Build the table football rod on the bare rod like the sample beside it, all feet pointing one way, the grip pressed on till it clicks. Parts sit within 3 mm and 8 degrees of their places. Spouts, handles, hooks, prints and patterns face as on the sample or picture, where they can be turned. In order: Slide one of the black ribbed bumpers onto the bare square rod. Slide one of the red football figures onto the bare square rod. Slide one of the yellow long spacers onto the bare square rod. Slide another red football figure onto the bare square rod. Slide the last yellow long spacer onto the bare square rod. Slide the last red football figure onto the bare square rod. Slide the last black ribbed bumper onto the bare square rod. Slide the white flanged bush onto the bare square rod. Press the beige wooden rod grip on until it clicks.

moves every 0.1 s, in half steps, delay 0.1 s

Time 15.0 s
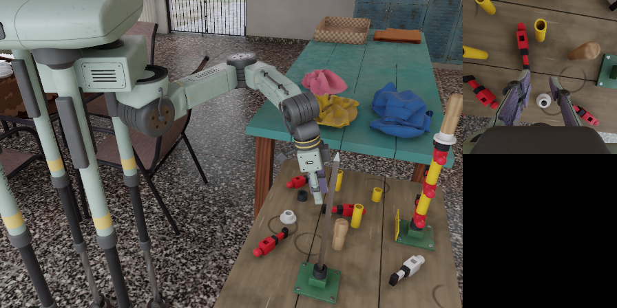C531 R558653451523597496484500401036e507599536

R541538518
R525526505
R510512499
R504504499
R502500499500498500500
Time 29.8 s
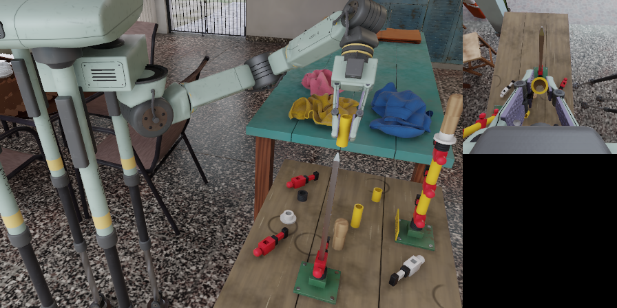C531 R555586416478579442406500535021e523588511

R473438424499516498500e521454428
R472448422500516500500e517460426
R473464427500516500500e513472432
R477478435498514501500e511482441
R485496457
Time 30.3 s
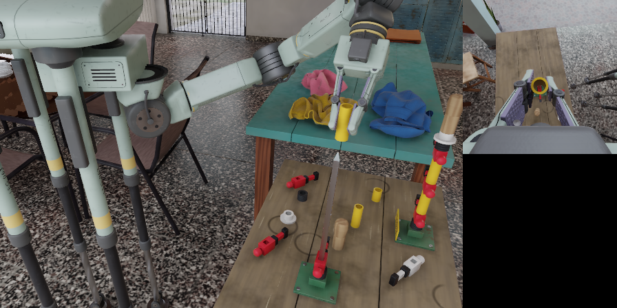C531 R548574396470579446413500549021e528578492

R492508478499504498500
R498508494
R499502498500500500500
R500500500
hold
R500502500
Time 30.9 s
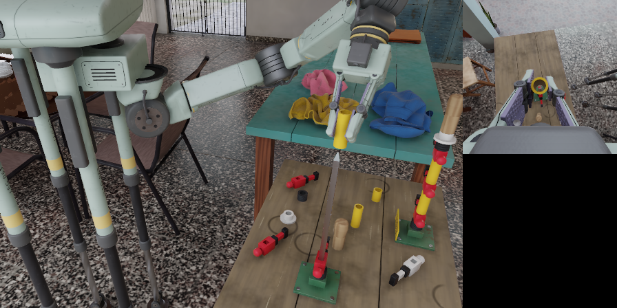C531 R547575393469579446413500550021e528579490

R498512501
R498524501
R498532501498500501500
R500538500
R501542502e502522514
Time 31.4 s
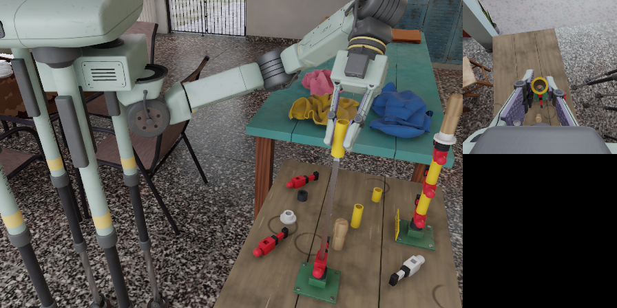C531 R547582393469578446413500550021e529584493

R500548500
R500566500
R500586500e502554522
R500598500e497556528
R501606502e496562527
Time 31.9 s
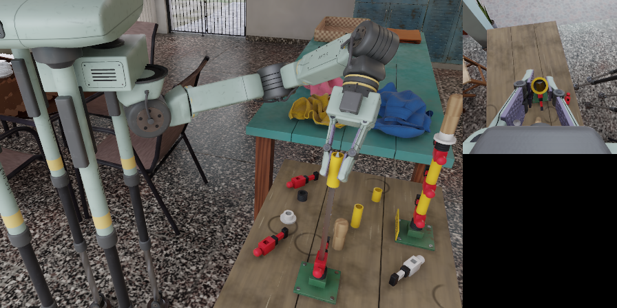C531 R546602393469578446413500550021e529596498

R501604502e497562521
R500610500e494560518
R500606500
R500602500
R501596502e489552512
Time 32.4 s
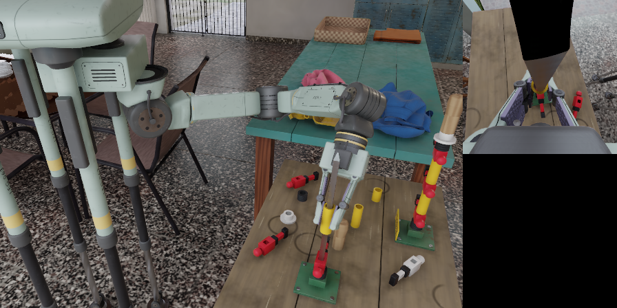C531 R547631393469578446413500550021e527613503

R501584502e489540512
R500560500
R500538500502500499513
R500518500
R500506500
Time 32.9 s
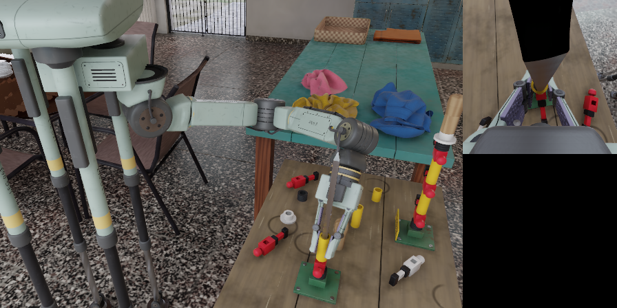C531 R547646393469578446413500550028e526621504

hold
hold
hold
R505498512500500500520
R513496525
R520492546
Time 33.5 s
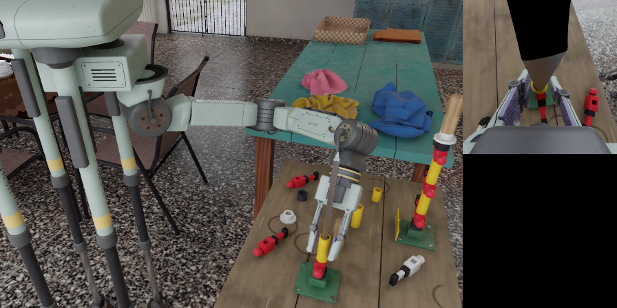C531 R547646395469579446414500550037e525621506

R518490563502504499500e485494536
R493490573505510496500e482488544
R464492572507516496481e479490546
R444500570510522494500e476494546
R433510569512526493500e473496546
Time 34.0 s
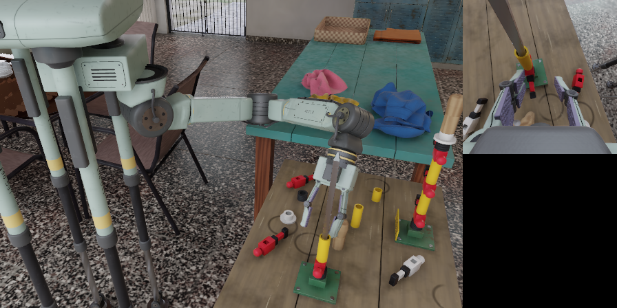C531 R545644413467581452418501557053e519620518

R433526564512528493500e472504541
R440540556510524494500e473512536
R447552534507518496500e476522525
R458558509505512496500e483528511
R471550496e491522502
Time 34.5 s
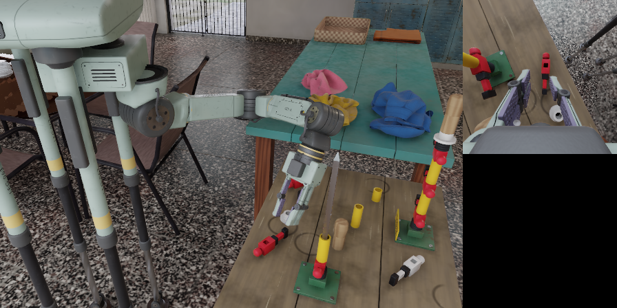C531 R529654426464587466431501573036e512624526

R484532493
R493514495
hold
R499500498
hold
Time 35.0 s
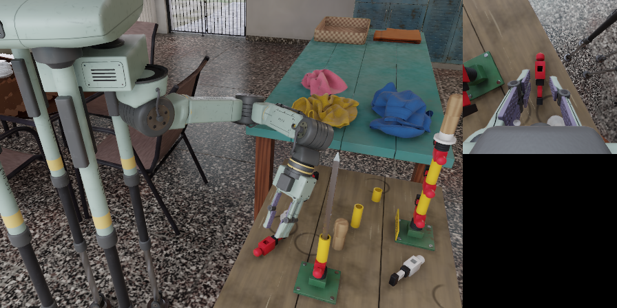C531 R525660425465588467433500574036e512626526

hold
R499506498
R495514494
R489522491
R488528489500502500500
R489528491
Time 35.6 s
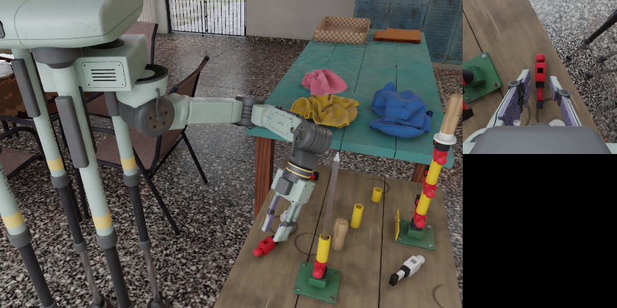C531 R524664424464588467433500574036e511629525

R491522492500500500464
R493512495
R499504498
R500502500
hold
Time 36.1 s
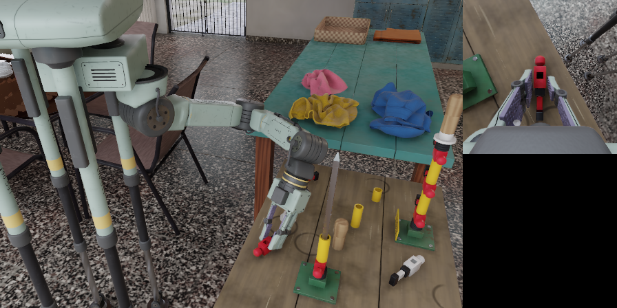C531 R522668422464587467433500574022e511631525

hold
hold
hold
R500488500
R500470500
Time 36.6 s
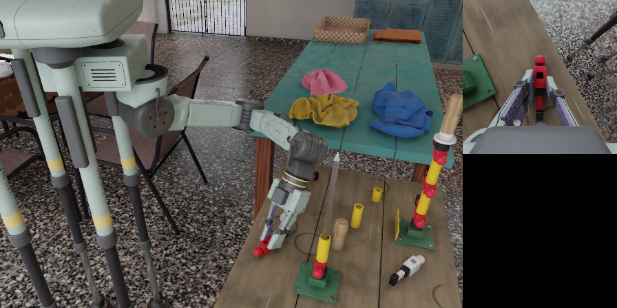C531 R522667422464587467433500574021e511630525

R505446496500498500500e515466496
R509424492500494500500e520454493
R515410490500492500500e522452489
R519404489500490500500e523450486
R524398485500488503500e524440482
